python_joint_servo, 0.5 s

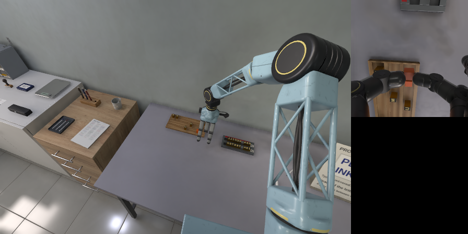R joints 1 48 25 99 -32 38 -134, 731 205 831, 4 0 -100, -100 7 -4, 10, tips 0 -19 158, 30 98 175, 0 15 160, -30 103 174. Torso joints 493. Camera 17 225 1644, 67 17 -72, 25 -97 0
arm.servo_j([0.017, 0.841, 0.443, 1.722, -0.562, 0.671, -2.337])
arm.gripper.move(0.010)
arm.move_thumb(0.000, -0.019, 0.158)
arm.move_index(0.030, 0.098, 0.175)
arm.move_middle(0.000, 0.015, 0.160)
arm.move_ring(-0.030, 0.103, 0.174)
torso.move(0.493)

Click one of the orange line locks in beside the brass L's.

arm.servo_j([0.127, 0.761, 0.372, 1.881, -0.621, 0.499, -2.395])
arm.gripper.move(0.000)
arm.move_thumb(0.000, -0.014, 0.155)
arm.move_index(0.030, 0.094, 0.177)
arm.move_middle(0.000, 0.008, 0.156)
arm.move_ring(-0.030, 0.106, 0.171)
